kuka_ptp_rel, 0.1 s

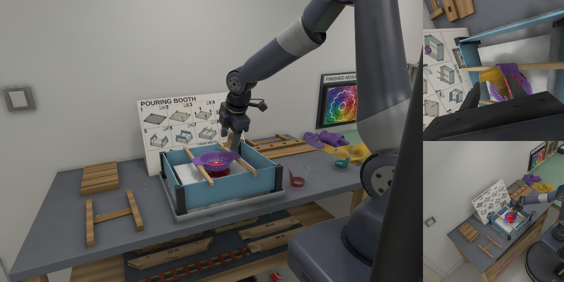R joints -24 24 96 -13 38 115, 510 170 158, 40 2 -92, -91 -14 -40, 57. Torso joints 499. Base. Camera -238 467 443, 90 -28 -34, -31 -95 -4

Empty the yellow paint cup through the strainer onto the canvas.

PTP_REL {A1 -2.07, A2 0.65, A3 -0.97, A4 -5.09, A5 2.75, A6 4.07}
GRIP(54.3)
